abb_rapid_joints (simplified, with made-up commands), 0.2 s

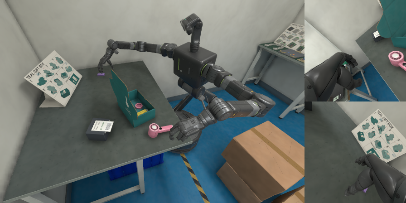R joints 76 69 -50 82 77 -71 8, 566 -476 920, -2 3 -100, 100 3 -2, 95, tips 15 -9 124, 21 100 126, 4 103 125, -13 104 122, -28 102 104. L joints 106 81 -82 95 98 -54 -6, 546 419 1003, 24 -10 -97, -91 33 -26, 44, tips 15 -17 124, 23 -76 125, 7 -77 125, -10 -40 66, -21 -40 59. Torso joints 197. Base. Camera 863 650 1569, -42 -60 -68, -83 56 2
T_ROB_R: MoveAbsJ [75.8,69.2,-50.4,82.0,76.5,-71.4,7.7], v10, fine, tool0;
T_ROB_R: g_MoveTo 95.3;
T_ROB_R: Set_thumb [15.1,-9.0,123.9];
T_ROB_R: Set_index [21.0,99.9,126.1];
T_ROB_R: Set_middle [4.2,102.6,125.2];
T_ROB_R: Set_ring [-12.7,103.6,121.6];
T_ROB_R: Set_little [-28.4,102.2,103.5];
T_ROB_L: MoveAbsJ [106.0,80.6,-82.0,95.3,98.0,-53.6,-5.6], v10, fine, tool0;
T_ROB_L: g_MoveTo 44.3;
T_ROB_L: Set_thumb [15.4,-17.3,123.8];
T_ROB_L: Set_index [23.3,-76.4,125.2];
T_ROB_L: Set_middle [6.7,-76.8,124.9];
T_ROB_L: Set_ring [-9.6,-40.4,66.4];
T_ROB_L: Set_little [-21.0,-39.6,59.3];
Set_torso [197.4];
Set_base [0.0,0.0,0.0];

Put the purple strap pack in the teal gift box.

T_ROB_R: MoveAbsJ [76.8,67.9,-50.3,71.8,69.5,-70.3,11.6], v400, fine, tool0;
T_ROB_R: g_MoveTo 96.0;
T_ROB_R: Set_thumb [15.1,-9.2,124.5];
T_ROB_R: Set_index [21.1,103.0,125.0];
T_ROB_R: Set_middle [4.3,102.7,125.1];
T_ROB_R: Set_ring [-12.7,103.2,121.2];
T_ROB_R: Set_little [-28.4,102.3,103.4];
T_ROB_L: MoveAbsJ [106.1,80.5,-82.0,95.5,97.4,-53.8,-5.4], v10, fine, tool0;
T_ROB_L: Set_thumb [15.5,-17.3,123.8];
T_ROB_L: Set_index [23.3,-76.3,125.2];
T_ROB_L: Set_middle [6.6,-77.2,125.3];
T_ROB_L: Set_ring [-9.7,-40.5,65.8];
T_ROB_L: Set_little [-20.8,-39.6,59.5];
